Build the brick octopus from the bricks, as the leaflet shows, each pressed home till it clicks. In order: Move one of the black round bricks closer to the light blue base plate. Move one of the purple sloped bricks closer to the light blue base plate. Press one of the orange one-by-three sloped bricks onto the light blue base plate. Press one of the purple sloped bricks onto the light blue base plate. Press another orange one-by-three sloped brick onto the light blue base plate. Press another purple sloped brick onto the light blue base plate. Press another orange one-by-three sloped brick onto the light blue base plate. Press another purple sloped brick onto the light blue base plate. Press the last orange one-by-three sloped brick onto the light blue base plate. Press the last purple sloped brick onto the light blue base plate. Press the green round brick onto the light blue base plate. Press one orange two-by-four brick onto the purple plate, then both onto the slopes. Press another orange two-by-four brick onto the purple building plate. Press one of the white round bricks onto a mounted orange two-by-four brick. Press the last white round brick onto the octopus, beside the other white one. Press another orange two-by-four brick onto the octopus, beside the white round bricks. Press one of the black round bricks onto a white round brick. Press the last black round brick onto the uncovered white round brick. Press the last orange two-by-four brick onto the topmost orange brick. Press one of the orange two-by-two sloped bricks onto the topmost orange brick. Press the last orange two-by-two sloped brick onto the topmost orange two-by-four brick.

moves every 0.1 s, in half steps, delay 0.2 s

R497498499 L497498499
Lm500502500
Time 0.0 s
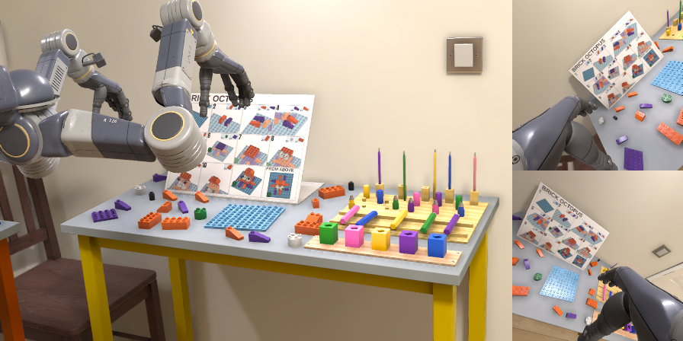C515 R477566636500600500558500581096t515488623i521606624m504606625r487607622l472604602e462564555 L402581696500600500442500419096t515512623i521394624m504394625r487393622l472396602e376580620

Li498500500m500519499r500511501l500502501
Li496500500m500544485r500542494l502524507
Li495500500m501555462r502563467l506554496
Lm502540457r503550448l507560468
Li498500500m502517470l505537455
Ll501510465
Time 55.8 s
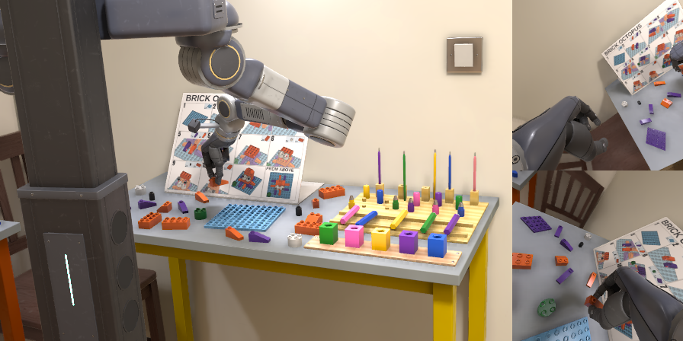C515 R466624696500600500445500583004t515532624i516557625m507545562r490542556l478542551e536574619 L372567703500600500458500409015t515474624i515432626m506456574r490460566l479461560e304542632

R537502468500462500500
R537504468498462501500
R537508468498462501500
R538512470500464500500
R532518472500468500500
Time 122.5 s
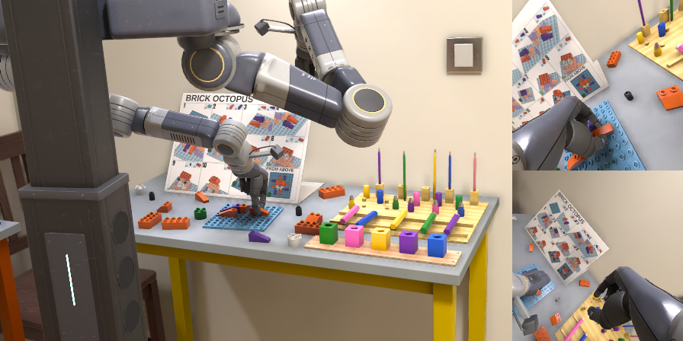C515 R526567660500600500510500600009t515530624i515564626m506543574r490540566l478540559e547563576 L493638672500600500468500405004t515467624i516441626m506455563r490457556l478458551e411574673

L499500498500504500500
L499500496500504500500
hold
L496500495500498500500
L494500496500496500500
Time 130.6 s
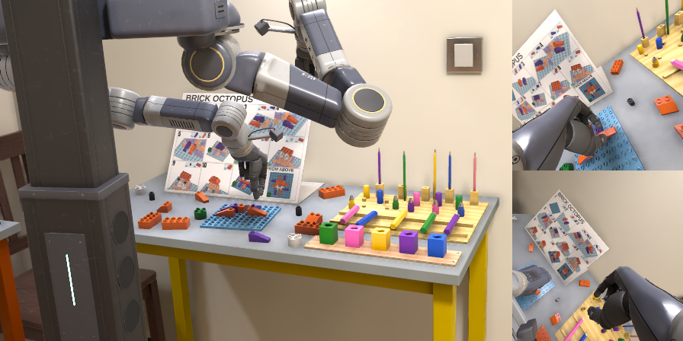C515 R526567660500600500510500600009t515530624i515564626m506543574r490540566l478540559e547563576 L493626668500600500468500405003t515466625i515439626m506456574r490458564l478460559e412570675

L491494416r500501501l501500501e532506472
L492496413e535510467
L493498415e534508465
L493506428e527508466
L494514446e519510471
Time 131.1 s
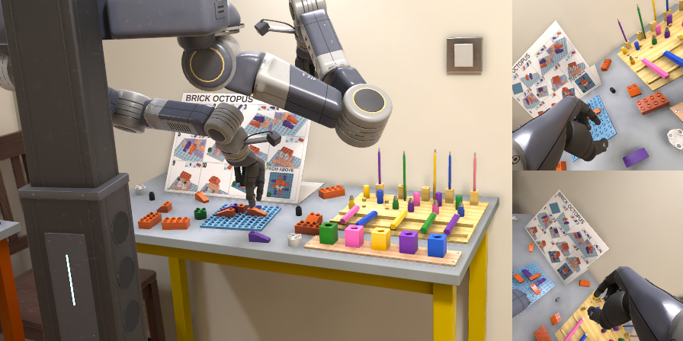C515 R526567660500600500510500600009t515530624i515564626m506543574r490540566l478540559e547563576 L492623645500600500467500405015t515474625i515432625m506456574r490460566l479461560e420571668

L494520468e510510481
L496522484
L498512494
hold
L498500501
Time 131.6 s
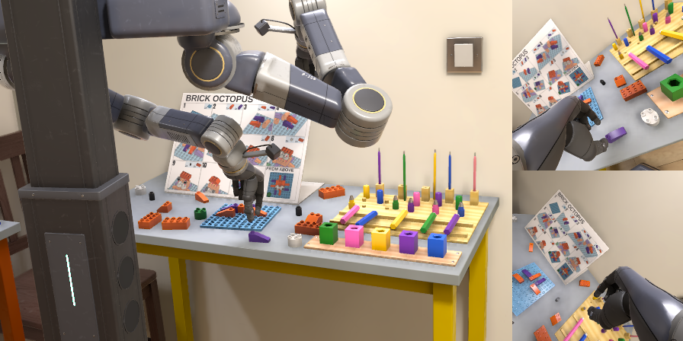C515 R526567660500600500510500600009t515530624i515564626m506543574r490540566l478540559e547563576 L491628635500600500468500405015t515474625i515432625m506456574r490460566l479461560e424574662

hold
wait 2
L499512496
L498526494500502500500
L496532495
L497532497
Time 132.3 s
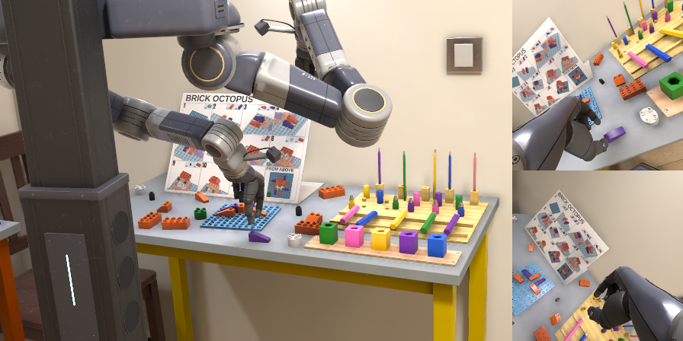C515 R526567660500600500510500600009t515530624i515564626m506543574r490540566l478540559e547563576 L491630635500600500467500405015t515474625i515432625m506456574r490460566l479461560e424574661

L497528499
L497524499
L497518499
L499510498
L499504498
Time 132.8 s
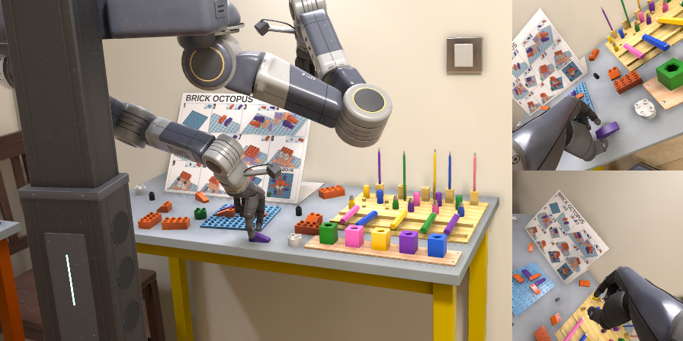C515 R526567660500600500510500600009t515530624i515564626m506543574r490540566l478540559e547563576 L491638635499600500467500406015t515474625i515432625m506456574r490460566l479461560e423578659

hold
hold
Lt500494500i499504500
Lt501493500i500505500
Lt500493500i500505500
Lt500495500i501506500
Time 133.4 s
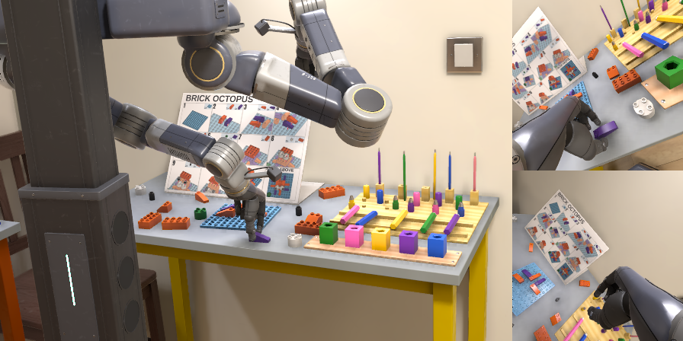C515 R526567660500600500510500600009t515530624i515564626m506543574r490540566l478540559e547563576 L491639634500600500467500406012t515472625i515434626m506456574r490460566l479461560e423578659

Lt500495500i501506500
Lt500495500i500504500
Lt500496498i500504498l500500499
L497500499t501492497i501508497m500500497r500499498l500500498
Lt501488496i502512496r500500497l500500497
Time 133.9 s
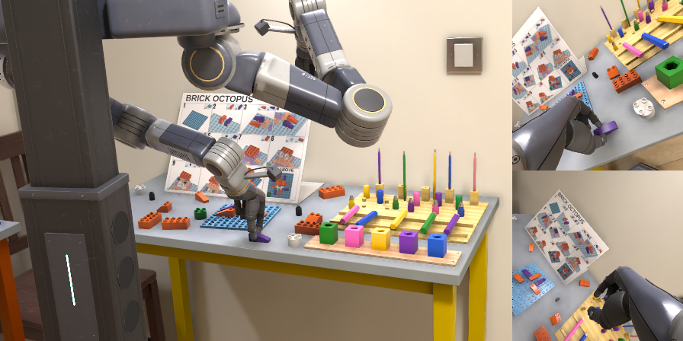C515 R526567660500600500510500600009t515530624i515564626m506543574r490540566l478540559e547563576 L491639634500600500467500406004t515466625i516439626m506456574r490460566l479461560e423578659

Lt501488496m500500497r500500497
Lm500500497r500500497l501500497
Lm500500497r500500497
Lm500500497r500500497l501499498
L497498499m500500497r500500497l500500498
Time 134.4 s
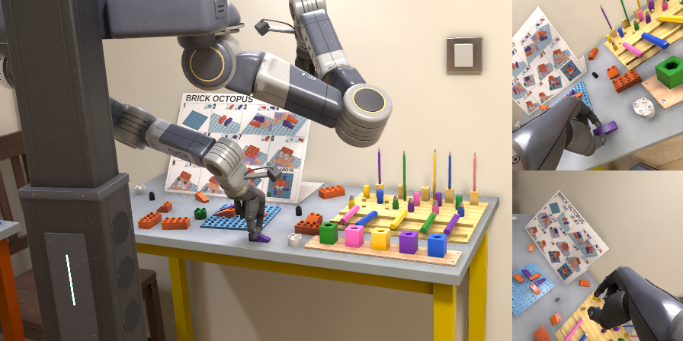C515 R526567660500600500510500600009t515530624i515564626m506543574r490540566l478540559e547563576 L491639635500600500467500406002t515465624i516439625m506456570r490460562l479461556e423578659

L497492499
L497484499m500500497r500499497l500500498e505490507
L497476499
L497472499m500500497l500499498
L499468498
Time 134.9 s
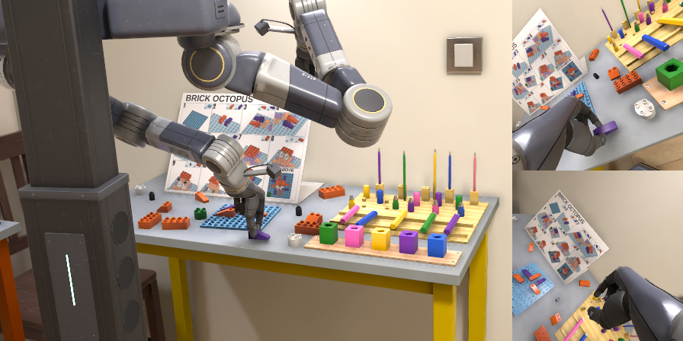C515 R526567660500600500510500600009t515530624i515564626m506543574r490540566l478540559e547563576 L491638634500600500467500406002t515465624i516439625m506456566r491460558l479460553e423578660

L498464501m500499498r499499499l500499499
L498462511
L496466527
L492478552r500498499l500499500e479484534
L490488575500498500500e465484543
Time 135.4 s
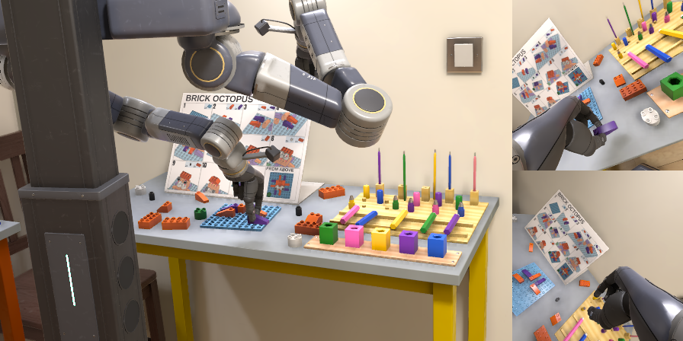C515 R526567660500600500510500600009t515530624i515564626m506543574r490540566l478540559e547563576 L491628636500600500467500406003t515465624i516439625m506455563r490458556l478459551e423575662

L489494588e459488544
L488498586e457492538
L490504575500498500500e464496529
L492512557e473500519
L496518534
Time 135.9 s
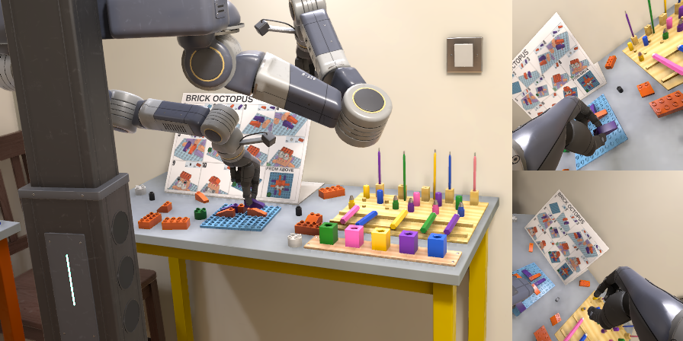C515 R526567660500600500510500600009t515530624i515564626m506543574r490540566l478540559e547563576 L489626658500600500468500405003t515465624i516439625m506455563r490457556l478458551e414572672

L498520516
L497512503
hold
L497500499
hold
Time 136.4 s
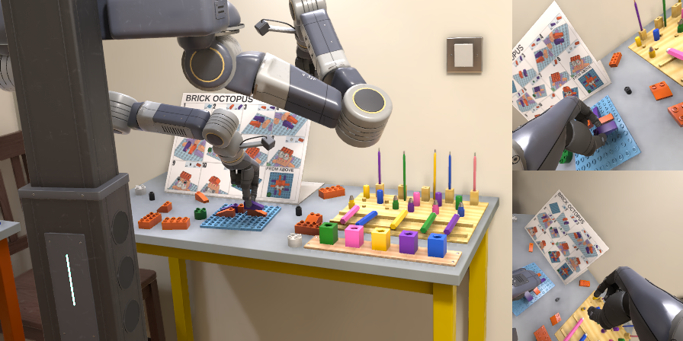C515 R526567660500600500510500600009t515530624i515564626m506543574r490540566l478540559e547563576 L488630665499600500468500405003t515465624i516439625m506455563r490457556l478458551e410572675

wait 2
L494502500499498498500
L488506502
L490512502502498499500
L494516500
L497518499
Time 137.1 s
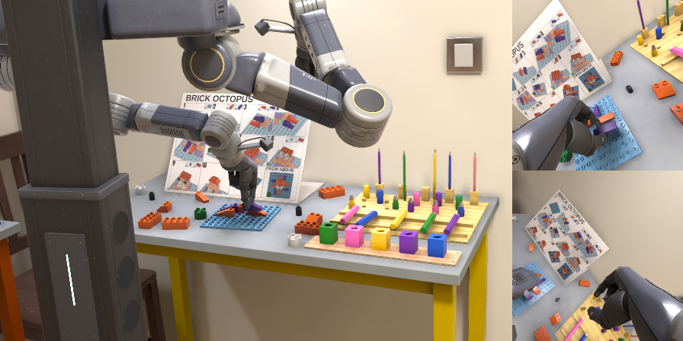C515 R526567660500600500510500600009t515530624i515564626m506543574r490540566l478540559e547563576 L487631665500600499469500405003t515465624i516439625m506455563r490457556l478458551e408573675

L497518499
L498514501
L500510504
L499506503
hold
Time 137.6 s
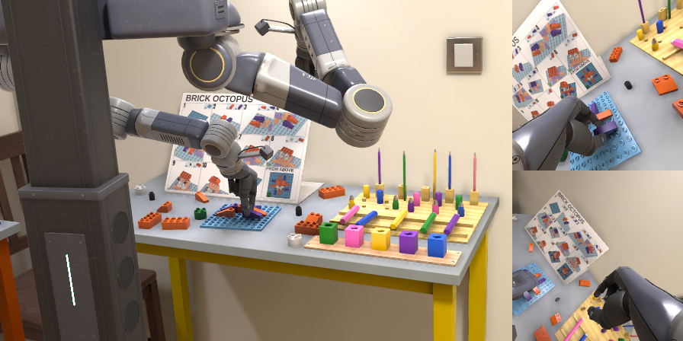C515 R526567660500600500510500600009t515530624i515564626m506543574r490540566l478540559e547563576 L487636665500600500470500405003t515465624i516439625m506455563r490457556l478458551e408575674

L498500501500498500500
L499500503500496500500
L500500500500500500500
L501500497500504500500
L499500496500504500500
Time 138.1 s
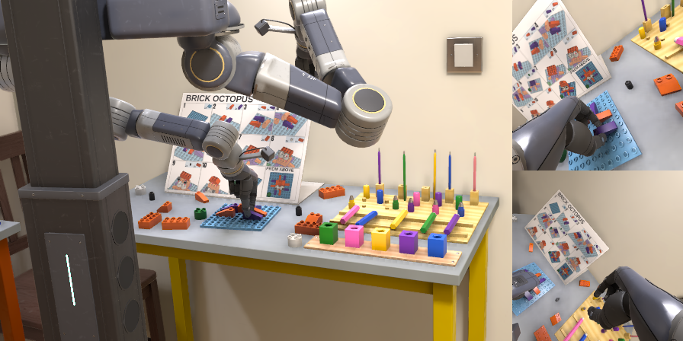C515 R526567660500600500510500600009t515530624i515564626m506543574r490540566l478540559e547563576 L487637666500600500471500404003t515465624i516439625m506455563r490457556l478458551e408576673

L498500494
L496500495500498500500e503494501
L494500496499496498500
L494500500
L494500502
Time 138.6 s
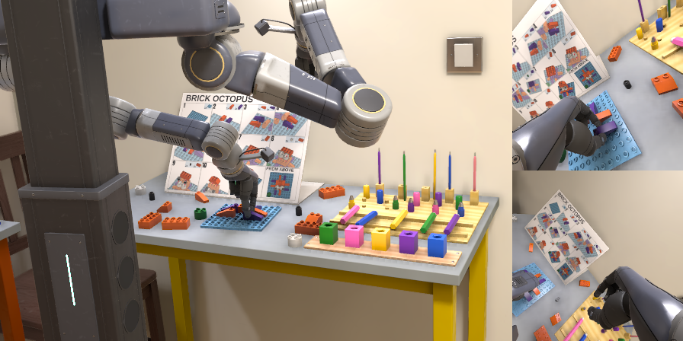C515 R526567660500600500510500600009t515530624i515564626m506543574r490540566l478540559e547563576 L487637666500600500470500405003t515465624i516439626m506455563r490457556l478458551e408575673

L497500503500502500500
L500500504501506502500
L500500500501502502500
L499502496500498500500
hold
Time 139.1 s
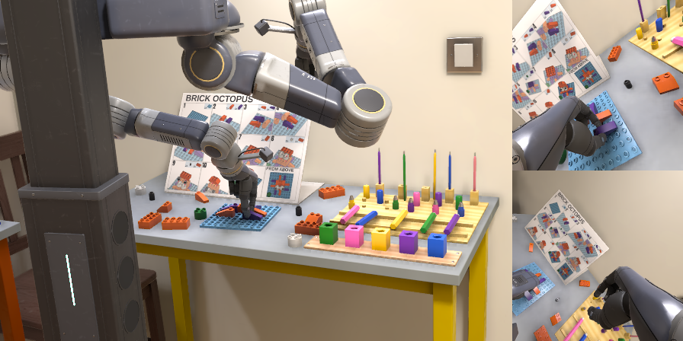C515 R526567660500600500510500600009t515530624i515564626m506543574r490540566l478540559e547563576 L487637667500600500469500405003t515465624i516439626m506455563r490457556l478458551e407575674

hold
Lt502486495i502516494r500500501
L499502496t504475490i505527488m500501501r500501501l501501501
L499508496t506465482i508536480
L499512496t506464482
L499516496m500499500l500499499
L499520496i508536480m500499499r499499499
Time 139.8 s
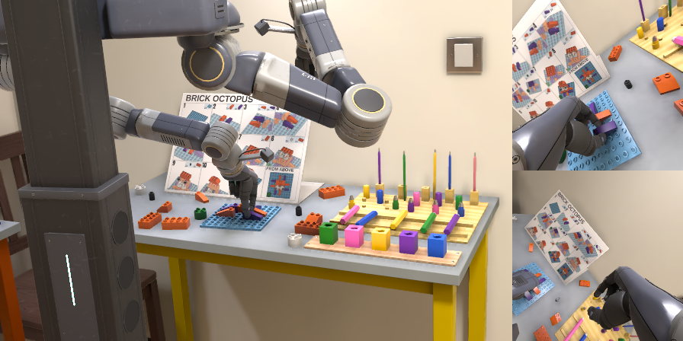C515 R526567660500600500510500600009t515530624i515564626m506543574r490540566l478540559e547563576 L487638666500600500470500405001t515464624i516440625m507456563r490458557l479459552e408575674

L497524497
R498500501 L497526497t505464481
hold
L497526499
hold
